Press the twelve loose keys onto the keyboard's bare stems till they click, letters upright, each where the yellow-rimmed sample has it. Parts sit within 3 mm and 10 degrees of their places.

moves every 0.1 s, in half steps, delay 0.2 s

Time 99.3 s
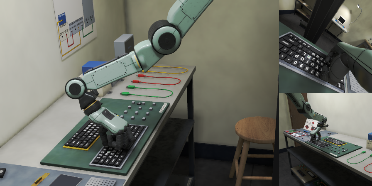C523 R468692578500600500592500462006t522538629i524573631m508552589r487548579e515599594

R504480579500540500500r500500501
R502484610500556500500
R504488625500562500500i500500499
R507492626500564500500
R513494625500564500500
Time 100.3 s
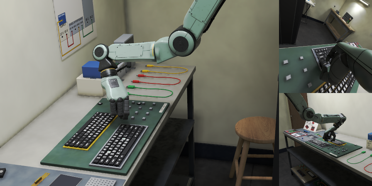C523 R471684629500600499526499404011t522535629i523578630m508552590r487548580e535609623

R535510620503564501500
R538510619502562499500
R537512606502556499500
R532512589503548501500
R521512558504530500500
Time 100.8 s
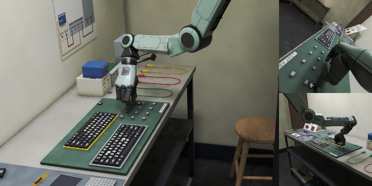C523 R480686662500600499466499406011t522535629i523578630m508552590r487548580e546611635

R510512528504514498500
R503508507502506499500
hold
hold
hold
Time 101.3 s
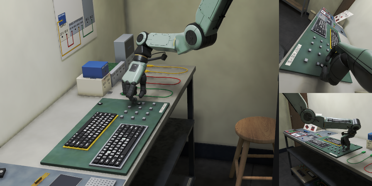C523 R485689676500600499443500418011t522535629i523578630m508552590r487548580e550611640

R504512494
R506524489
R504524489
R502516495t500502499i500498500
R502508499t500505499i501495500
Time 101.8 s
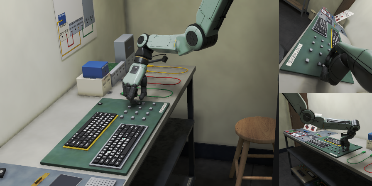C523 R486692675500600500443500418011t522535629i523578630m508552590r487548580e551611639

Rt500505500
Ri501495500
Ri500495500
Ri500495500
Rt500501500i500495500
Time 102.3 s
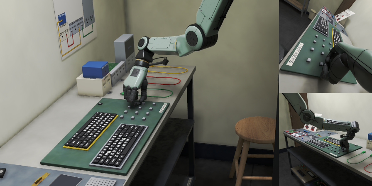C523 R486694675500600500443500418004t522539629i524573630m508552590r487548580e551611639

Rt500499499i500499499
Rt500502498i500498498m500500498r500500498
Rt501505497i501496497m500500496r500500496
hold
R498496501t501507498i501495498m500500496r500500496
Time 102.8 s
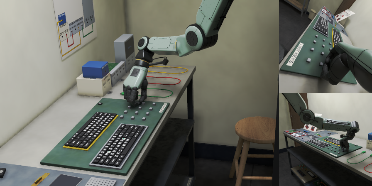C523 R486694675500600500443500418003t522539629i524569630m508552589r487548580e551611639

R498490501m500500496r500500497
R500480500m500500496r500500497
R501476497i501494498m500500496r500500497
R499478487500510500500
R496482476500524500500m500500496r500501497
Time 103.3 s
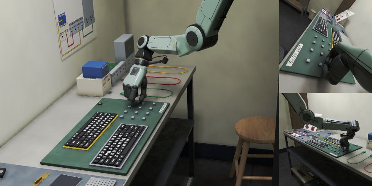C523 R486692675500600500443500418002t522540629i525570630m508552583r487549574e551611638

R493488459500542500500
R491488445500556500500t501506497m500500497r500501497
R491488439500564500500m500501498r500501498
R490490437501566502500
R489492439499562503500m500501499r500502499
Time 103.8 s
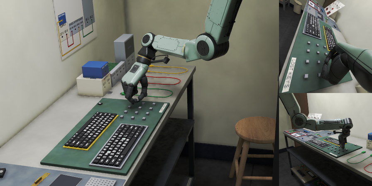C523 R485687666501600500421501438002t522540629i525569631m508552578r487550570e561618624

R491494445499558503500
R492494451501554502500
R493496453501548502500
R492496457501542502500
R494498461501540502500
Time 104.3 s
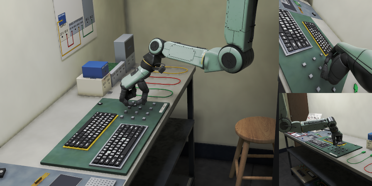C523 R482685651501600500400501492003t522540629i525569631m508554576r487552568e578622604

R495500463500540500500
R493500464500538500500
R493500464500536500500
R494500466501536502500
R496500465501536502500
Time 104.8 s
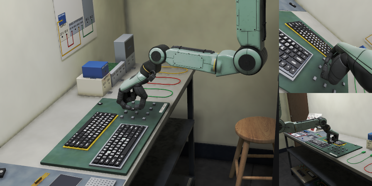C523 R481684640501600500405501530003t522540629i525569631m508554576r487552568e588622598

R493502464498536501500
R493502464498538501500
R493502464500538500500
R492502462500538500500
R493502459500542500500
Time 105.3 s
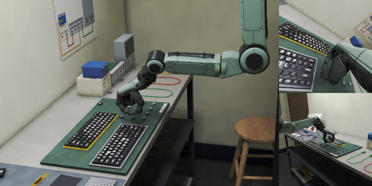C523 R479684630500600500421500562003t522540629i525569631m508554576r487552568e590622600

R492504456497546499500
R491504454497548499500
R490506448499554498500
R490508441499562498500
R487508436497568499500
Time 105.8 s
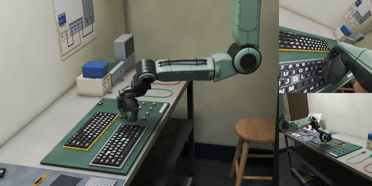C523 R477685619499600500453499588003t522540629i525569631m508554576r487552568e581622602

R486510432497570499500
R487510436497566497500
R491508443498558496500
R494508461498540496500
R498508479497522497500
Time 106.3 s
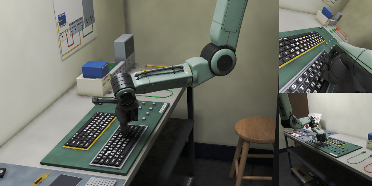C523 R474687601498600501514499599003t522540629i525569631m508554576r487552568e557620595

R499506494497510497500
R500502500
R500502500497500499500
hold
hold
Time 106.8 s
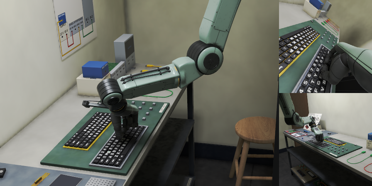C523 R473689596500600501534499594003t522540629i525569631m508554576r487552568e547617591

hold
R500508500500498500500
R500516500500496500500
R500514500
R500508500t501505498i501496498
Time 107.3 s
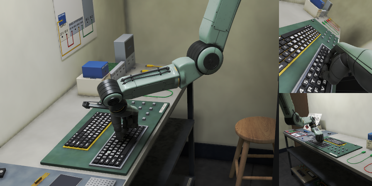C523 R473690596500600500533500594003t522540629i525569631m508554576r487552568e547617591

R498502501t500502499i500498499
R500500500t500499500i500501500
R500494500
R501490497t500499500i500502500
R501492482t500497500i499505500m500499504r500499503
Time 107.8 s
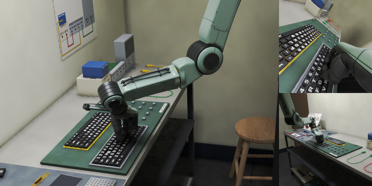C523 R473691596500600500532500595003t522539629i525569631m508554576r487552568e547616591

R502498471t500499500i499504500m500499508r500499506
R501504478m500498509r500499506
R499510492t500501500m500500507r500499506
R499516498m500500506r500498505
R501520502m500500503r500498505
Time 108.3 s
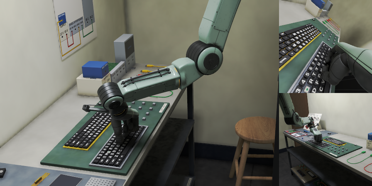C523 R473691591500600500532500595006t522538629i524574631m508552584r487551574e547616590

R503518501m500500502
hold
hold
R500498500t500500501i500500502
R499482503t500497501i499503502
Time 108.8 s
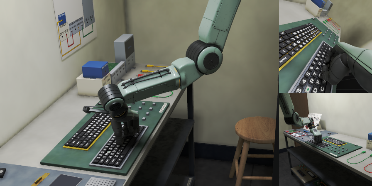C523 R473692591499600501532500595005t522539628i524574629m508552588r487548579e546616589

R495474518500494500500i499504502m500501501
R489476540500486500500i500503500
R479482572500474500500i500501499
R470484600500464500500
R467488615500460500500
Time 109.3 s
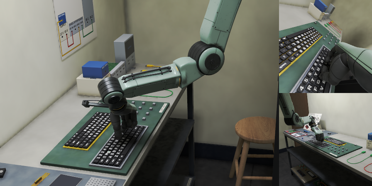C523 R471687597500600500525500597010t522536629i523577631m508553589r487548579e548617591

R465490615501460502500
R467492615501460502500
R467494615503460503500
R467498615503460503500
R464500614502458504500
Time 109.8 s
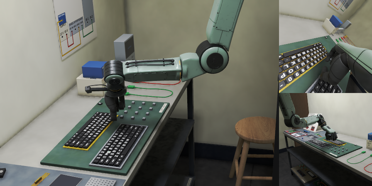C523 R462684628501600499487501599010t522536629i523577630m508553589r487548579e555619601

R463504616502458504500
R463506616503460503500
R465508615503460503500
R466508613502460504500
R469510605501464502500
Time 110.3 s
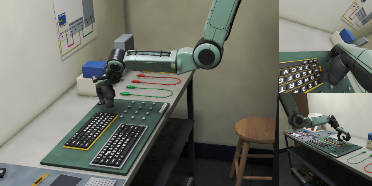C523 R452686660501600499450501587010t522536629i523577630m508553589r487548579e553619609

R474510590501470502500
R482510558502480504500
R490510528502490504500
R498506510
hold
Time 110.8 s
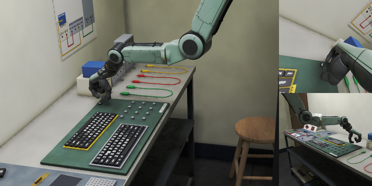C523 R445689682501600500428501570010t522536629i523577630m508553589r487548579e543613623

hold
hold
R492512497
R487522495t500502500i500499500
R491522495t500502499
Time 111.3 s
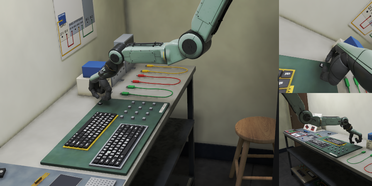C523 R445689683500600500428500569010t522536629i523577630m508553589r487548579e543613623

R497516497t500504499i500496499m500500497r500500497
R500508500t500502500i500497500m500499500r500500501
Rt500503500i501495500m500500501r500500501
Ri501496501m500500502
Rt500502500i501495500
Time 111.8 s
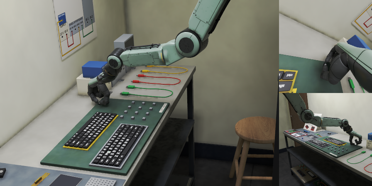C523 R443694682500600500428500569005t522539628i524574630m508552588r487548579e540612624

Rt500502500i500495500
Rt500498500i500499500
Rt500501499i500498499m500500499r500500499
R500502500t501503498i501496497m500500496r500500497
Rt501507498i501494497r500500496
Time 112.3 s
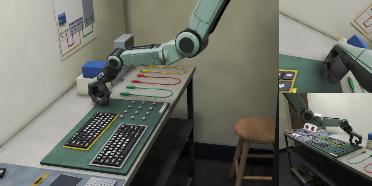C523 R443694682500600500428500569002t522540629i524570631m508553589r487548580e540612624

R500498500m500500496
R500490500m500500496r500500497
R500480496m500500496r500500497
R503476481500498500500t500506497m500500496r500500497
R507478460500496500500m500500496r500500497
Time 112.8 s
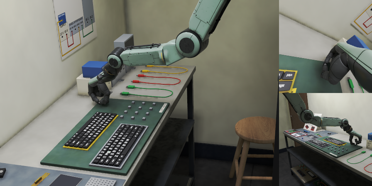C523 R443693682500600500428500570002t523540629i524569631m508553583r487549575e541612624

R511480425500492500500m500500496r500501497
R514480396500490500500
R519484383499488498500m500501497r500501497
R517486379499488498500
R517490379499488498500
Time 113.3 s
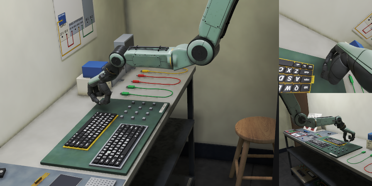C523 R446686664499600500424499565002t522540629i524569631m508553578r487549571e550617616

R518492381497488499500r500502498
R518496381498488501500
R517500379498486501500
R517504379499486498500
R517506379497488499500
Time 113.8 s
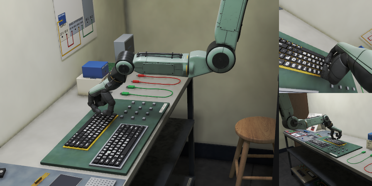C523 R451684631499600501417499556003t522540629i524569631m508554576r487552567e563621605

R518506381497488499500
R518510381497488499500
R515510380497488499500
R518512381497488499500
R517512393497488499500
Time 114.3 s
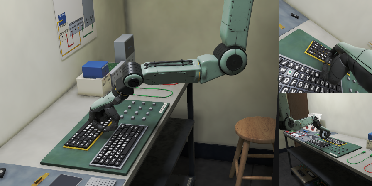C523 R456685598500600501411499546003t522540629i524569631m508554576r487552567e570622601

R513512409497490499500
R509512440497494499500
R504512468497496499500
hold
R499502498
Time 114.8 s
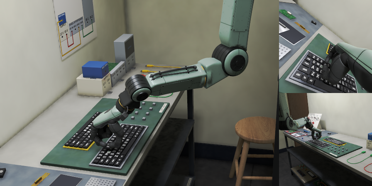C523 R460688574500600501408500539003t522540629i524569631m508554576r487552567e570622598

Rt501507496
hold
hold
R500508500
R500516500
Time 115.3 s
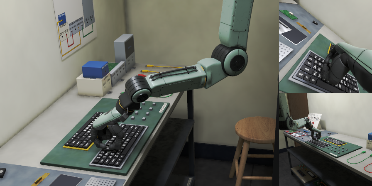C523 R460689574500600500408500538003t522540629i524570631m508554576r487552567e569622598

R500514500
R500508500t501505497i501496498
R500502500t500502499i500498499
R500498500t500499500i500501500
R500494500
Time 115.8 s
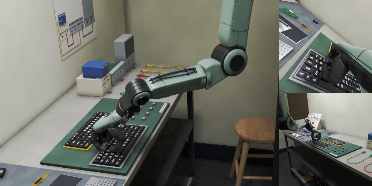C523 R460692574500600500408500538003t522540629i525570631m508554576r487552567e569622598

R502490499i500502500
R517492499t500497500i499504500m500499503r500499503
R530498498t500499500m500500507r500497507
R523504499m500500507r500497509
R508510499t500501500m500500507r500498508
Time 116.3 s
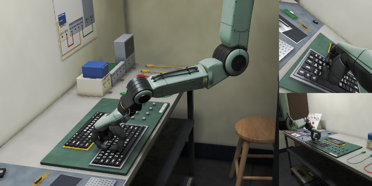C523 R462690574500600500408500538006t522538629i524573631m508553578r487551569e570622598

R499516498m500499506r500500505
R500520500r500500503
R502518499m500500503
Rm500500502
hold
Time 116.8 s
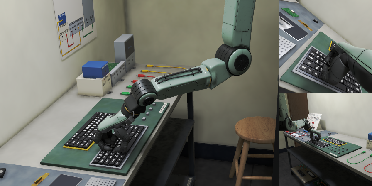C523 R464692573499600500408500538005t522539628i524573629m508552588r487548579e573622599

hold
R503498501t501494502i499507503
R504480500t500490502i498512502r500500501
R508466499502506499500t500487501i498516501
R517456499502514499500t500489500i499511499
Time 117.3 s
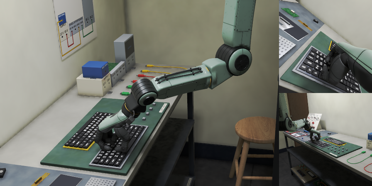C523 R465691573500600500408500538009t522536629i523577631m508552589r487548579e573622599

R534448498500526500500t499490503i499509503
R547440497500538500500t499493504i499505504
R552438495499542498500
R552442495499542498500t499498502
R553448497501544497500t499500501
